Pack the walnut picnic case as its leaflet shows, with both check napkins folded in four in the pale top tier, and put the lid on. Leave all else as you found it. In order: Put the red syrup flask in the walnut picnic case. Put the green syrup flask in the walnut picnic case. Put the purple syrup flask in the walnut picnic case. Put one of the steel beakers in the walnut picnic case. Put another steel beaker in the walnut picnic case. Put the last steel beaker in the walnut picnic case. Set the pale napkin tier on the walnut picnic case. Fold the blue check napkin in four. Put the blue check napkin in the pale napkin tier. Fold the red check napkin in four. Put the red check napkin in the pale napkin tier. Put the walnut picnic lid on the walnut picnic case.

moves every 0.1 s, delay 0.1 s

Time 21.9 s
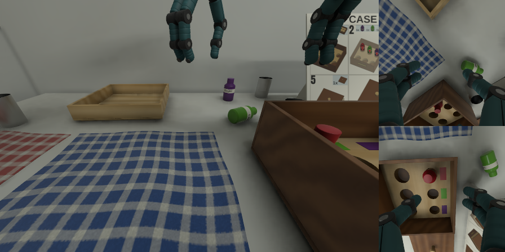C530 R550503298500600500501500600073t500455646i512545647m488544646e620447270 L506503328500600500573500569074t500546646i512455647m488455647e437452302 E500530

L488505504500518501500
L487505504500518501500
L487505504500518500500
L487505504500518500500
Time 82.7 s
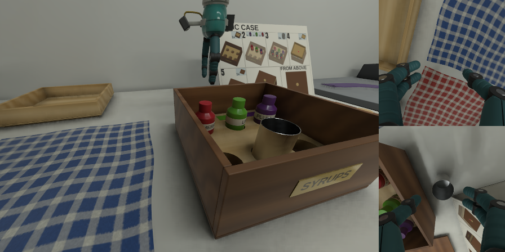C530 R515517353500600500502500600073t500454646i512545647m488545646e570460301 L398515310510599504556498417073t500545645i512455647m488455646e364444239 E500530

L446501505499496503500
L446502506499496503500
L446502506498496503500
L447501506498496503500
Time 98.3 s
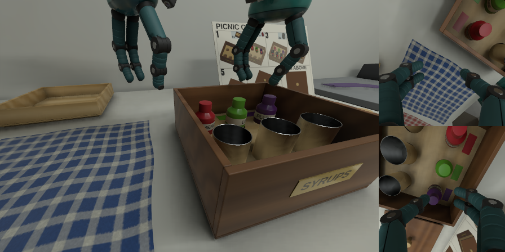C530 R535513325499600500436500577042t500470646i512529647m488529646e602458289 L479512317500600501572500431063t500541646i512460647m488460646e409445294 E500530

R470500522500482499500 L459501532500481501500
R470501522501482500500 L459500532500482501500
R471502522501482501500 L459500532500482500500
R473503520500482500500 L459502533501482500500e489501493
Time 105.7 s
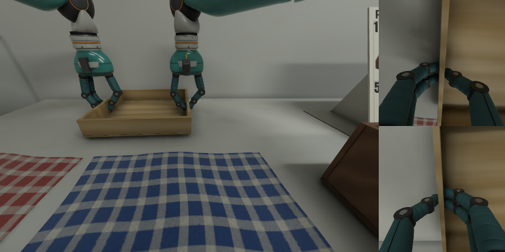C530 R499538351500600500400500496002t500490645i512509645m488509646e554474301 L440539348500600500600500504002t500509645i512490647m488490646e397461290 E500530

R517467490 L519466491
R532473483e546484499 L534472484
R542478479e554485496 L544476480
R545481477 L547481477e515486507
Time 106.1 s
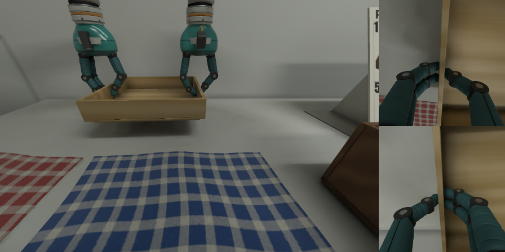C530 R509525346500600500400500496002t500490645i512509645m488509646e566468301 L449526344500600501600500504002t500509645i512490647m488490646e398455290 E500530

R545483476 L547483476
R544483476 L547483477
R545485476 L547483477
R545484476 L548483477
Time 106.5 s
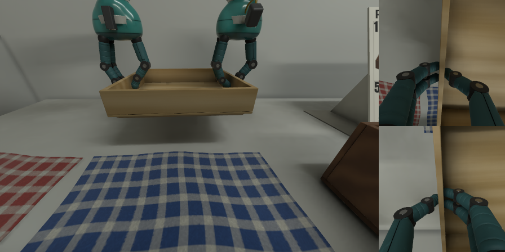C530 R528518336500600500400500496002t500489645i512508645m488508646e588463296 L469518333499600501600501504002t500509645i512490647m488490646e405450293 E500530

R545484476 L548483476
R545484476 L548482476
R545484476 L548482477e534487508
R544484476e537484466 L547483477e535487506
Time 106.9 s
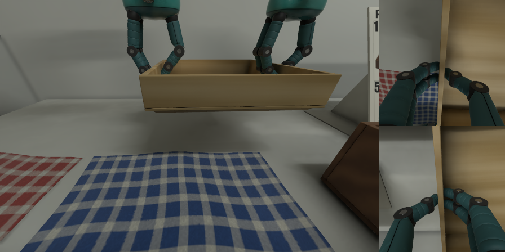C530 R548511326500600500400500496002t500489645i512508645m488508646e607460285 L488511323499600500600501504002t500509645i512490647m488490646e417446297 E500530

R543484477 L546483478e536489505
R540485479 L543484479e533490503
R531489484 L534488484
R521492489 L524492489499499499500
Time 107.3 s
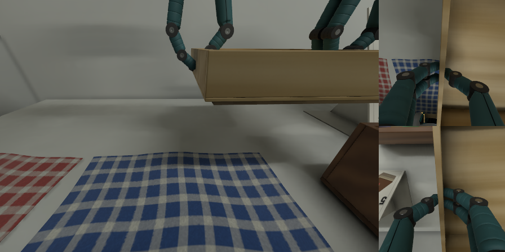C530 R566505316500600500400500496002t500489645i512508645m488508646e622453270 L506505314499600500600501503002t500509645i512490647m488490646e432441299 E500530

R509495494 L513495495
L505498499500500499500t500477486m500520489
hold
hold
B499500500
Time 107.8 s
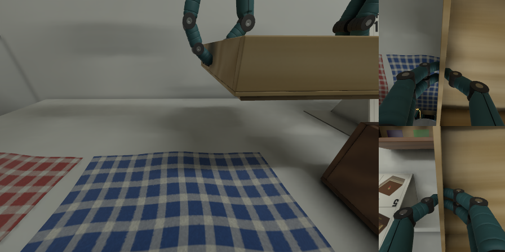C530 R570503314500600500400500496002t500489645i512508645m488508646e625451264 L510504311499600500600501504002t500509645i512490647m488490646e437440299 E500530

B492498500
R498500500 B480495500
B466492500
B453489500
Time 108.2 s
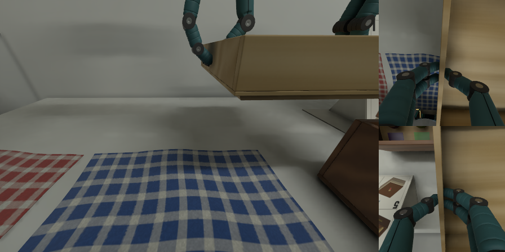C531 R570504314500600499400500496002t500489645i512508645m488508646e626451263 L510504312499600500600501504002t500509645i512490647m488490646e437440298 E500530

L502497496 B445487500
B442486500
B443486500
B448488500
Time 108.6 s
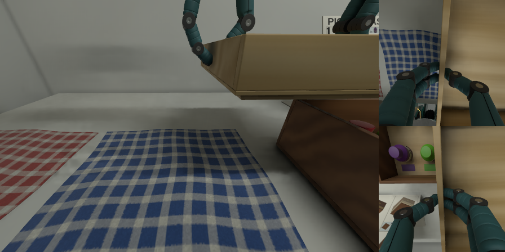C530 R570503314500600500400500496002t500489645i512508645m488508646e625451264 L510503311499600500600501504002t500509645i512490647m488490646e437440299 E500530

B457490500
B469492500
B483496500
hold
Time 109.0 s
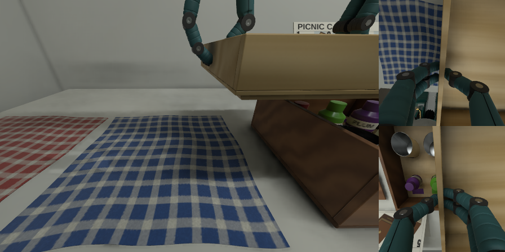C530 R570503314500600500400500496002t500489645i512508645m488508646e625452265 L510503311499600501600501504002t500509645i512490647m488490646e437440300 E500530

hold
hold
hold
hold
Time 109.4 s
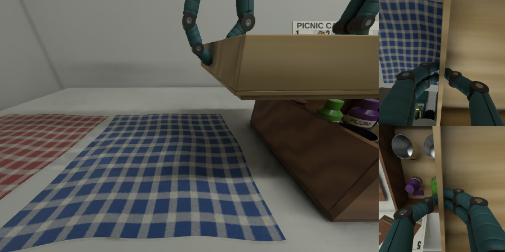C531 R570503314500600500400500496002t500489645i512508645m488508646e626451264 L510504311499600500600501504002t500509645i512490647m488490646e437440299 E500530

hold
hold
hold
hold
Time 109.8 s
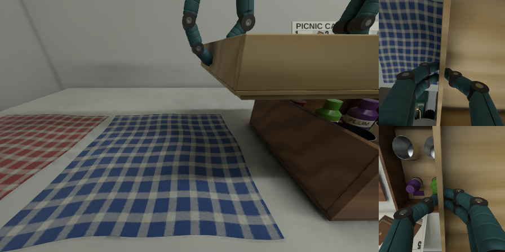C530 R570503314500600500400500496002t500489645i512508645m488508646e625451264 L510503311499600500600501504002t500509645i512490647m488490646e437440299 E500530

R510501493 L514500495500501499500
R523502487500501500500 L526501490
R533503482500502501500 L536501487500502499500
R536503480500503501500 L539501486500503499500
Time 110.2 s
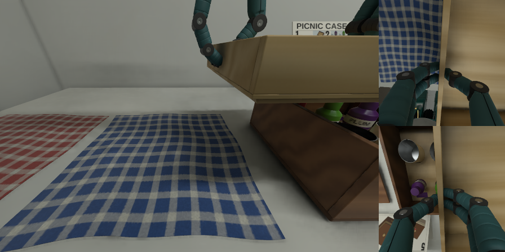C530 R575504311501600500400501497002t500489645i512508645m488508646e628450259 L515504309499600500600501503002t500509645i512490647m488490646e442440299 E500530

R530502482 L533501487
R520501488500501500500 L523500491500501499500
R509500494 L512499496500501499500
hold
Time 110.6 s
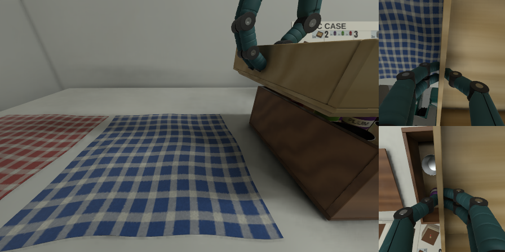C530 R588505304500600500400500500002t500489645i512508645m488508646e633447245 L528505304499600500600501500002t500509645i512490647m488490646e453441299 E500530

R499500500500500500500
hold
R500501501 L504500501
R510502502 L514502502
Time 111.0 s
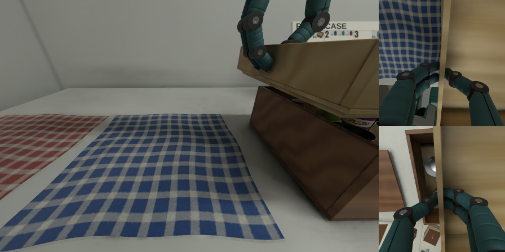C530 R589505303500600500400500500002t500489645i512508645m488508646e634446243 L529504304499600500600501500002t500509645i512490647m488490646e454441299 E500530

R522503504 L525503503499499499500t500477487m500521489
R530504505499499500500 L533505503
R531507504499499499500 L534507503500499498500
R522512503 L525512502
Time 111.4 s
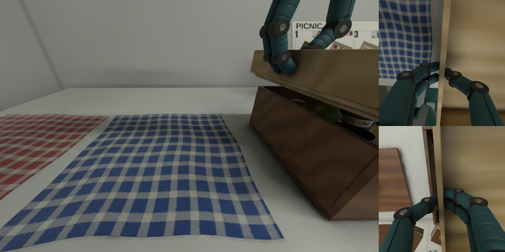C530 R599506305500600499400500500002t500489645i512508645m488508646e634446240 L539506305499600499600501501002t500509645i512490647m488490646e463443297 E500530

R511515502 L514515502
R503511501 L506510501
L503503501
hold
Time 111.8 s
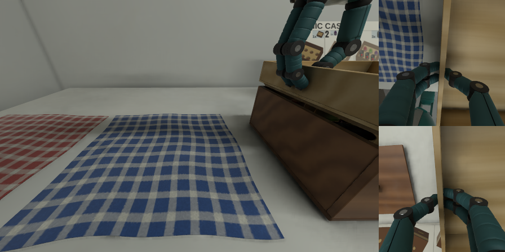C530 R604511305501600499400501500002t500489645i512508645m488508646e635446238 L544511305500600499600500501002t500509645i512490647m488490646e470447296 E500530

hold
L501500500
R498503500 L501502500
R498505500 L501504501
R499506500500499501500 L501505501
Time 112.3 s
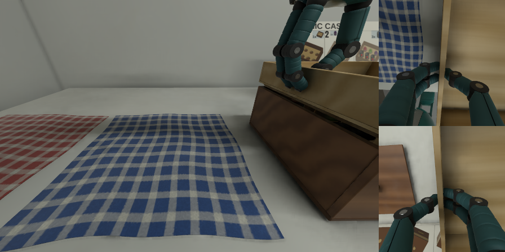C530 R604512305501600499400501500002t500489645i512508645m488508646e635446238 L544512305500600500600500501002t500509645i512490647m488490646e470447296 E500530

R499506500 L501505501
R498506500 L501505500
R498507500 L501506500
R500500500500500500500 L500500500500500500500
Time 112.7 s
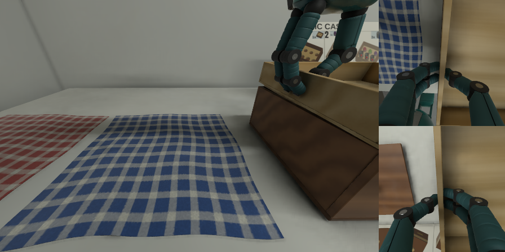C530 R604513306501600500400501499002t500489645i512508645m488508645e635446238 L544513305501600500600499501002t500509645i512491647m488490646e470448296 E500530

R499500500 L501500501
hold
hold
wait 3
R498501498 L501501500499501499500
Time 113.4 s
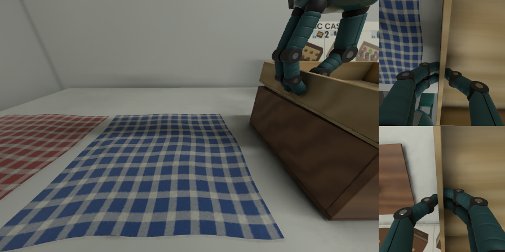C530 R604513305501600500400501499002t500489645i512508645m488508646e635446238 L544513305500600500600500501002t500509645i512490647m488490646e470448296 E500530

R498503496 L501502497
R498504495 L501504496
R499506496 L501506497
R499507499 L502506500
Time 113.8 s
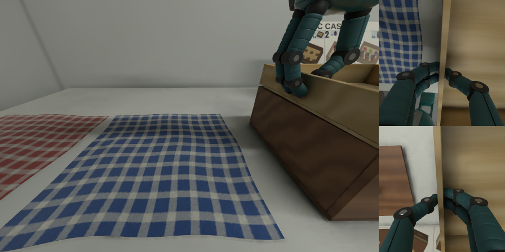C530 R604514304501600500400501499002t500489645i512508645m488508646e635446237 L544514304501600500600499500002t500509645i512490647m488490646e470448296 E500530

R499507500 L501507500
R499508500 L501508500
R500500500 L501500500
hold
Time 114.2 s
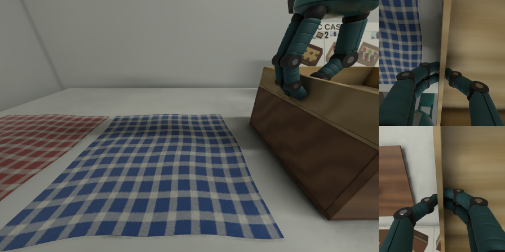C530 R604514304501600500400501499002t500489645i512508645m488508645e635446237 L544515304501600500600499500001t500509645i512490647m488490646e470449296 E500530

L501501501500500500500
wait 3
R499500500t500512494i500490496m500490496 L501500500t500488495i500512495m500511495
Rt500499500i500499500m500499500 Lt500501500i500501500m500501500
R499499500t500499500i500501500m500501500 L501499501t500501500i500499500m500499500
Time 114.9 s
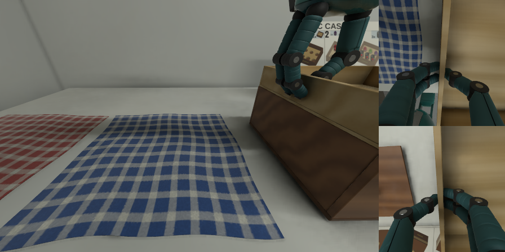C530 R604514304501600500400501499002t500489645i512508645m488508646e635446237 L544514304500600500600500500002t500509645i512490647m488490646e470448296 E500530

R499499500t500498500i500503500m500503500 L501499501t500502500i500498500m500498500
Rt500498500i500504500m500504500 L501499501t500503499i500497499m500497499
R500497500t500493499i500509500m500509500 L500497500t500508500i500492499m500493500
R500485500t500483499i500517500m500517500 L500486500t500516500i500483498m500483499
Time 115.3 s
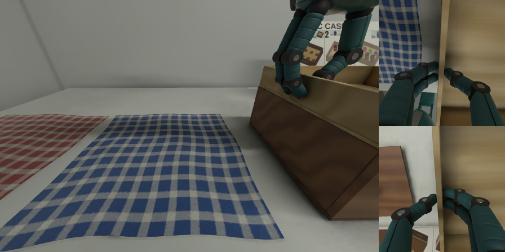C530 R604513304501600500400501499009t500485646i512511646m488511646e635446237 L545514304501600500600499500008t500512645i512487648m488486646e470448296 E500530

R498474500500501500500t500486500i500515501m500516501 L497475501500499500500t500515500i500485499m500485500
R486473501500506500500 L487473501500494500500t500510500m500491500
R472479502500511500500t500498500 L475478501499489500500t500505500i500497500
R460488503500515500500i500502500m500502500 L465488503499485500500
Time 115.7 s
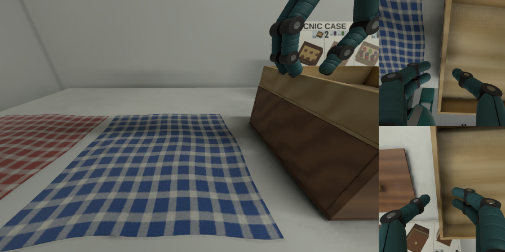C530 R601505304501600500400501503040t500470645i512527646m488527647e635445237 L542505304501600500600499504039t500528645i512471646m488472646e467443296 E500530

R454496504500518500500 L460496503500482500500
R451500504500519500500i500501500 L458500503500481500500
R451500503500519501500e487509538 L457500503499481501500
R452500502500519501500e483506537 L457502503499482501500
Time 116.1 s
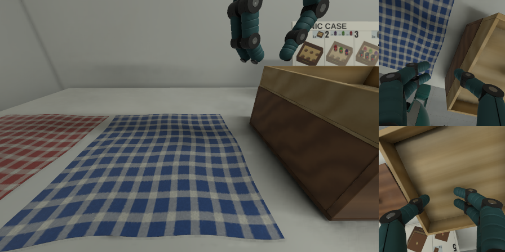C530 R582502306501600500404501527042t500470645i512528647m488529647e632449250 L526502305502600500596498529042t500530645i512471646m488471646e450439299 E500530

R452500503500520501500 L458503502499482500500
R452501503499520501500 L459506502499481500500
R452499503500519500500 L460506503500481501500
R452500503500519500500 L461511502500482501500e465498493
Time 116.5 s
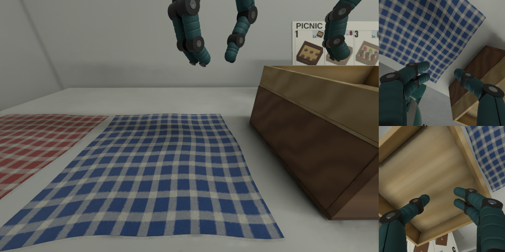C530 R561501307500600499416501554042t500470645i512528647m488529647e624452267 L508503306502600500584499554042t500530645i512471646m488471646e432438298 E500530

R452500503500519501500 L461512502499482501500e466500492
R453501503500519501500 L461514502499481501500e466502491
R455503503500519501500 L462517502500481500500
R459508502500519500500 L463520502500482500500
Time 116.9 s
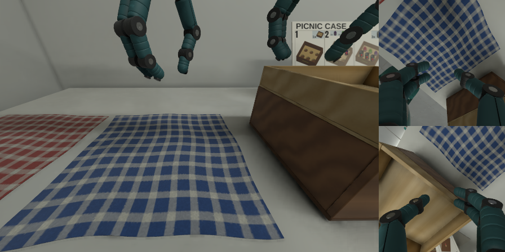C530 R541501308500600499434501575042t500470645i512528647m488529647e610454282 L491508308501600500565500576042t500530645i512471646m488471646e417438295 E500530

R464512502500519500500e471502519 L464520503500482500500
R470518502500520501500 L464522502499481501500
R475523501501519501500 L465523502500481501500
R482530500501519500500 L465524502500482501500
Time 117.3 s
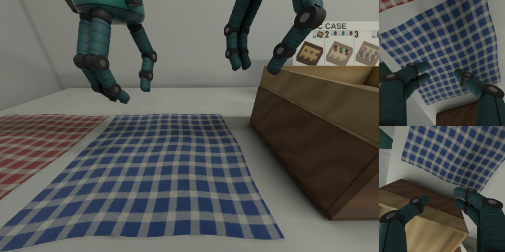C530 R525507310500600499458501591042t500470645i512528647m488529647e597455291 L475517309501600500542500591042t500530645i512471646m488471646e404442290 E500530

R487534500500519500500 L465523502500482500500
R492539500500518501500 L465522502500482500500
R496540500500517501500 L468521502500483500500e481505486
R499533500500514501500 L475517501500487501500
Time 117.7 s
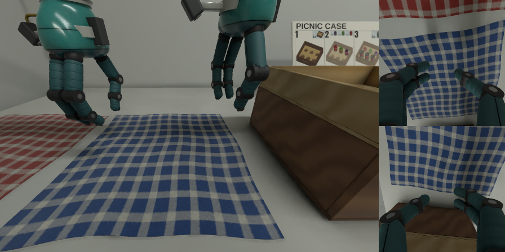C530 R519521310500600499485501599042t500470645i512528647m488529647e592463295 L460527310501600500515500599042t500530645i512471646m488471646e392447284 E500530

R500523500501509500500 L483511501500491500500
R501512499500504500500 L491506500500495500500
R500503500
hold
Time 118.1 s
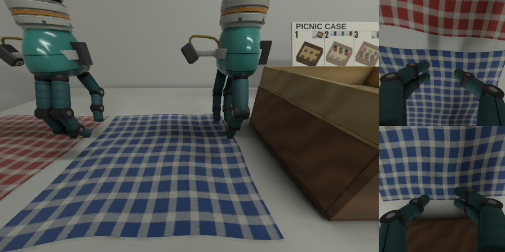C530 R518532310500600499500501600042t500470645i512528647m488529647e591469294 L452533310501600500500500600042t500530645i512471646m488471646e388448281 E500530

R500500500
R500502500 L500502500
R502513499501500500500 L501513499
R505524499 L502524497
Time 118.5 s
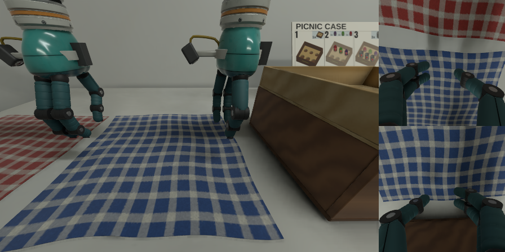C530 R518532310500600499500501600042t500470645i512528647m488529647e591470294 L452533310500600500500500600042t500530645i512471646m488471646e388448281 E500530

R504524499 L502524498500500501500
R501519500 L501518500
R500514500 L500514500
R500511499 L500511499
